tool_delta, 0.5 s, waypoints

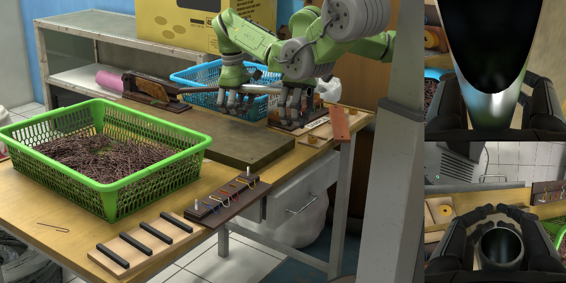R 207 524 1294, -14 93 -34, -61 -35 -71, 4, tips 18 -10 147, 18 10 147, -18 10 147, -18 -10 147. L 70 558 1439, 11 99 -2, -63 5 -78, 7, tips 18 13 130, 18 -10 130, -18 -9 130, -18 9 130. Base. Camera 621, 0 41 91, 100 1 0

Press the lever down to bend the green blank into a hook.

R500492528501499501500i500500500m500500500r500500500 L501503526498501500499t500498500i500499500m500499500r500501500
